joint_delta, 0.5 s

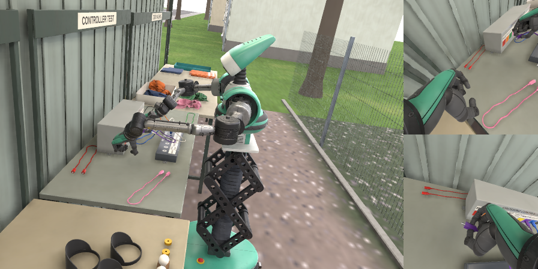R joints 81 24 -90 107 37 -86 112, 488 38 983, 11 26 -96, 93 -36 1, 2, tips 18 35 105, 18 58 107, 7 45 63, -10 44 55, -22 42 51. L joints 88 81 -87 82 123 -65 -31, 484 412 1041, -16 -26 -95, -87 50 1, 14, tips 17 -26 106, 17 -68 108, 6 -43 74, -10 -41 66, -21 -39 60. Torso joints 316. Base. Camera 229 1644 1646, -3 -93 -36, -99 -2 13

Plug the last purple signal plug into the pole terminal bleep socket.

R516523518561527456513498t502518488i504482489m500500499r500500500l500500500 L500501500501499500501501t500500500i500500500m500500500r500500500l500500500 B500500500
